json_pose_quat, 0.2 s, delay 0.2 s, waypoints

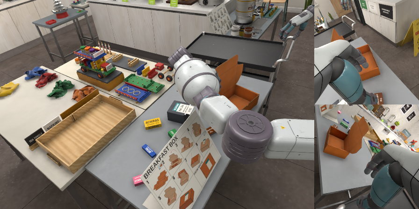R 906 -281 306, 17 17 -97, 16 97 19, 62, tips 21 17 153, 30 99 154, 6 99 154. L 689 463 303, -24 -8 -97, -32 95 0, 73, tips 21 -11 153, 30 -105 155, 6 -105 154. Base. Camera -2 974 959, 73 -24 -64, -40 -91 -11
{"right": {"position": [0.906, -0.281, 0.306], "rotation": [0.076, 0.088, 0.989, 0.090], "gripper": 0.062, "thumb": [0.021, 0.017, 0.153], "index": [0.030, 0.099, 0.154], "middle": [0.006, 0.099, 0.154]}, "left": {"position": [0.689, 0.463, 0.303], "rotation": [0.127, 0.160, -0.979, 0.019], "gripper": 0.073, "thumb": [0.021, -0.011, 0.153], "index": [0.030, -0.105, 0.155], "middle": [0.006, -0.105, 0.154]}, "base": [0.000, 0.000, 0.000]}

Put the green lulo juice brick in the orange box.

{"right": {"position": [0.906, -0.279, 0.306], "rotation": [0.076, 0.088, 0.989, 0.089], "thumb": [0.021, 0.016, 0.153], "middle": [0.006, 0.100, 0.154]}, "left": {"position": [0.689, 0.466, 0.303], "rotation": [0.127, 0.160, -0.979, 0.020], "gripper": 0.074}, "base": [-0.001, 0.012, -0.008]}
